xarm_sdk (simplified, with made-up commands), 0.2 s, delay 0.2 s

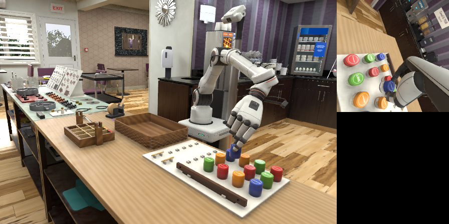R 530 536 907, 16 -33 -93, 90 44 -1, 21, tips 21 37 177, 21 94 178, 9 63 89, -14 60 80, -31 59 73. Base. Camera 1314 938 1248, -68 -69 -25, -72 70 3
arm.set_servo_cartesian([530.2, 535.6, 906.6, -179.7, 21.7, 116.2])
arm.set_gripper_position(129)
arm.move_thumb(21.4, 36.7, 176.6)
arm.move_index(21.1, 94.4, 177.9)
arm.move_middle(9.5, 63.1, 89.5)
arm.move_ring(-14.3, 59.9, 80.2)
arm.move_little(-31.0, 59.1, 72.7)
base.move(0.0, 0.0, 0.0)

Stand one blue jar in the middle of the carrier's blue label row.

arm.set_servo_cartesian([531.6, 533.6, 916.5, -179.5, 21.8, 115.7])
arm.set_gripper_position(36)
arm.move_thumb(21.6, 45.9, 174.5)
arm.move_index(22.7, 85.4, 176.0)
arm.move_middle(9.5, 64.1, 89.1)
arm.move_ring(-14.3, 61.9, 79.2)
arm.move_little(-30.5, 59.0, 72.6)
base.move(0.1, -0.1, 0.0)
